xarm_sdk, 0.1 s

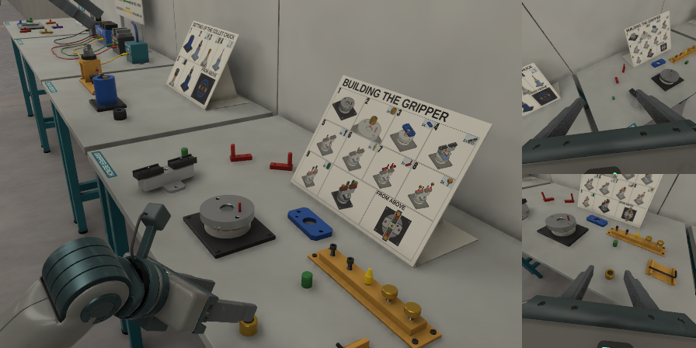R 456 -445 887, 73 29 -62, 36 -93 -1, 72. L 481 331 1195, 71 -24 -66, -36 -93 -4, 128. Base. Camera 229 -941 1353, 45 78 -43, 87 -50 0
right.set_servo_cartesian([456.4, -445.3, 887.0, -179.1, -51.6, 20.5])
right.set_gripper_position(478)
left.set_servo_cartesian([480.7, 330.9, 1194.6, -176.3, -48.6, -23.9])
left.set_gripper_position(850)
base.move(0.0, 0.0, 0.0)

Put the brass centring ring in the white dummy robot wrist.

right.set_servo_cartesian([460.7, -449.1, 866.4, -180.2, -51.0, 20.3])
left.set_servo_cartesian([480.8, 330.9, 1194.6, -176.2, -48.6, -23.9])
